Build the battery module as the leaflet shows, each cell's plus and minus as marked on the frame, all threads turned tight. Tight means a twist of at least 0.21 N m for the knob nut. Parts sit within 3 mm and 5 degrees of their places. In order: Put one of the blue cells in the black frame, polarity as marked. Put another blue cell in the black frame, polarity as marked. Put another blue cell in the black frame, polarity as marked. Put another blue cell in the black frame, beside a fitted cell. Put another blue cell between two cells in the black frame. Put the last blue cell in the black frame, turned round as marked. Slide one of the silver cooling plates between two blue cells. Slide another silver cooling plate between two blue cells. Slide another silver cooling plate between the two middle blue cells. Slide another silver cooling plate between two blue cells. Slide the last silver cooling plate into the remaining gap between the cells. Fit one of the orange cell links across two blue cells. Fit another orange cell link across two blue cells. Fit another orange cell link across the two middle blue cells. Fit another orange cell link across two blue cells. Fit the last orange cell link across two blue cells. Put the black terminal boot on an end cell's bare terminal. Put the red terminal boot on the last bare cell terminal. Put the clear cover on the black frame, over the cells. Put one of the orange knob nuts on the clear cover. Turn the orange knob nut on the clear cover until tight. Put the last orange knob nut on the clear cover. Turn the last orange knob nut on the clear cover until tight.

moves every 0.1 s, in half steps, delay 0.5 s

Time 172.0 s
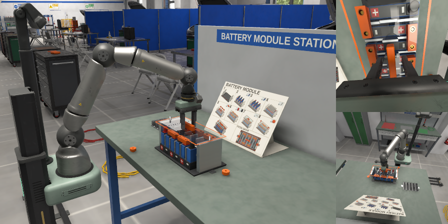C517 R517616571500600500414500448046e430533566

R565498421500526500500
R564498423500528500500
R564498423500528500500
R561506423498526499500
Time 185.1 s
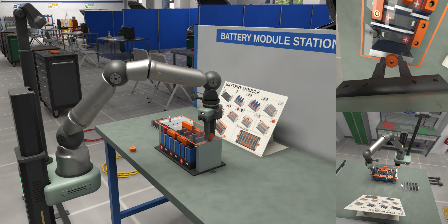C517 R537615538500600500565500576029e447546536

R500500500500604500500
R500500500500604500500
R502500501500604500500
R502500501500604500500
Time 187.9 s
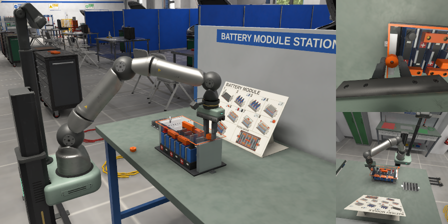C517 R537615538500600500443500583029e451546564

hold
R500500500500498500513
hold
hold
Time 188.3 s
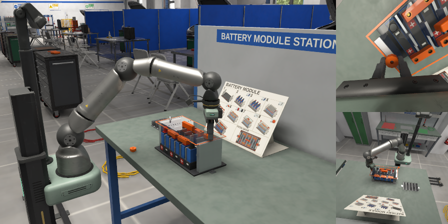C517 R537615538500600500505500600029e452548568

hold
R500500500500494500500
R500500500500458500500
R500500500500418500500
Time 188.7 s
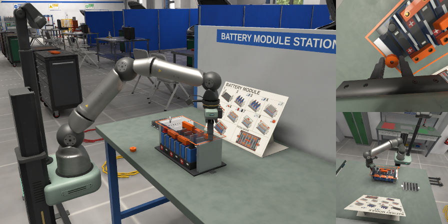C517 R537615538500600500506500600042e452548568

R500500500502402501500
R500500500500400500500
R500500500500400500500
R500500500500400500500
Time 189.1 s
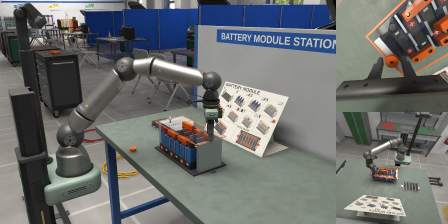C517 R537615538500600500500500600042e452548568

R500500500500398500500
R500500500500400500500
R500500500500400500500
R500500500502400501500
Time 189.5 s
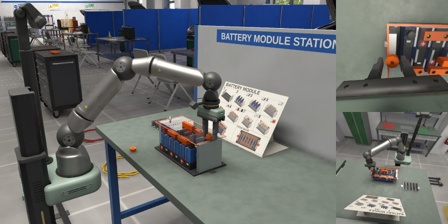C517 R537615538500600500432500573042e451546563

R500500500502400501500
R500500500500400500500
R500500500500398500500
R500500500500398500500
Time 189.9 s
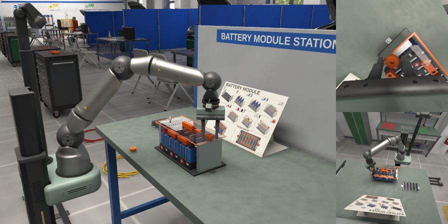C517 R537615538500600500400500504042e450545559

R500500500500400500500
R500498500500400500500
R500500500500400500500
R500500500500400500500
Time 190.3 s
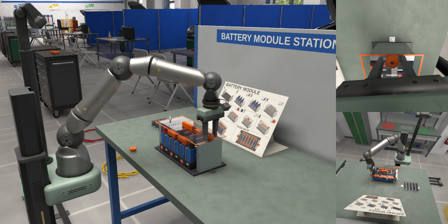C517 R537615538500600500427500432042e449545555

R500500500500400500500
R500500500500400500500
R500500500500400500500
R500500500500400500500
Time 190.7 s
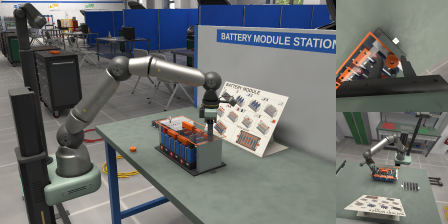C517 R537615538500600500496500400042e448544551

R500500500500400500500e499504473
R500500500500400500500
R498500499500400500500
R500502500500400500500
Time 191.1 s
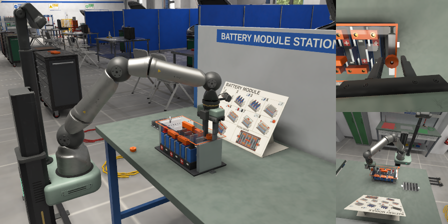C517 R537615538500600500567500426042e448544547

R500502500500400500500
R500500500500406500500
R500500500500442500500
R500500500
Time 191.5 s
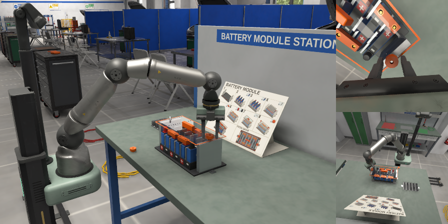C517 R537615538500600500600500495042e447545542

R500500500500498500500
hold
R500500500500500500460
R500500500500500500460
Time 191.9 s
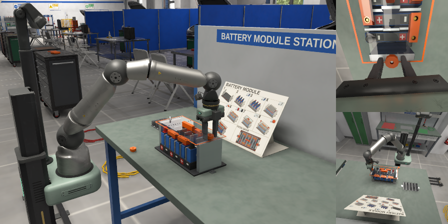C517 R537615538500600500579500561042e447546538

R500498500500500500470
hold
R500498500500508500500
R500498500500544500500
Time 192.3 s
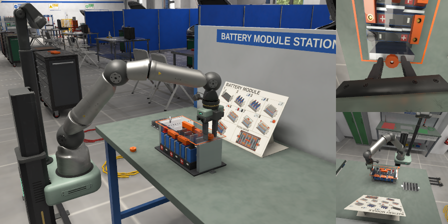C517 R537615538500600500577500564042e447546537

R500498500500582500500
R500498500500598500500
R500498500500600500500
R502498501500600500500
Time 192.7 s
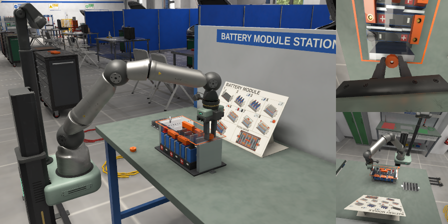C517 R537615538500600500577500563029e447546537

R502498501500600500500
R502498501500600500500
R502498501500600500500
R502498501500600500500
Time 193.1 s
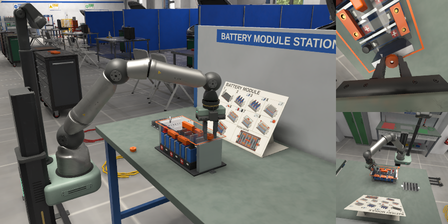C517 R537615538500600500600500507029e447545540

R502498501500602500500
R502498501500602500500
R502498501500600500500
R502498501500600500500
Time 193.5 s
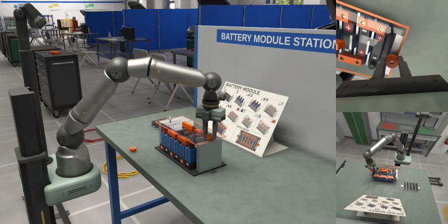C517 R537615538500600500576500435029e448545545

R503498499500600500500
R503498499500600500500
R503498499500602500500
R503498499500602500500
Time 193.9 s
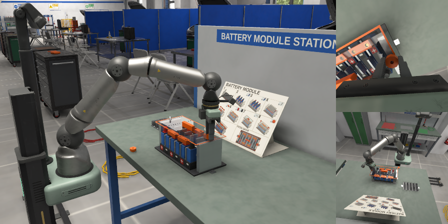C517 R537615538500600500508500400029e448544549

R501498498500600500500
R501498498500600500500
R501498498499600502500
R501498498499600502500e504504512
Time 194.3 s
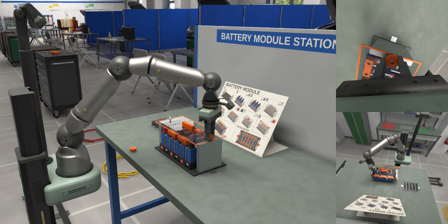C517 R537615538500600500435500424029e449544553

R501498498500602500500
R501498498500602500500
R500498500499600502500
R500498500500600500500
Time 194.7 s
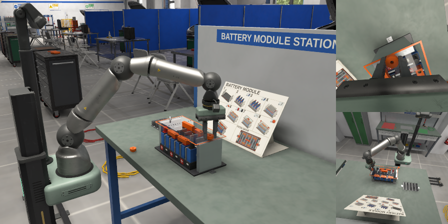C517 R537615538500600500400500491029e449545558

R500498500500600500500
R500498500500600500500
R500498500500594500500
R500498500500558500500
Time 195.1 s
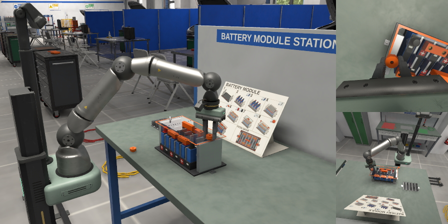C517 R537616538500600500423500564029e450546561

hold
R500498500500502500500
hold
R500498500500500500513
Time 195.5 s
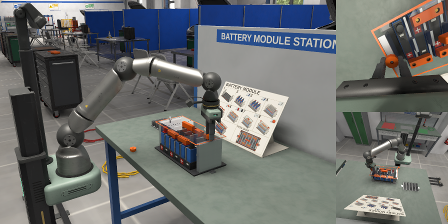C517 R537616538500600500490500599029e451547566

hold
hold
hold
R500502500500494500500
R500502500500456500500
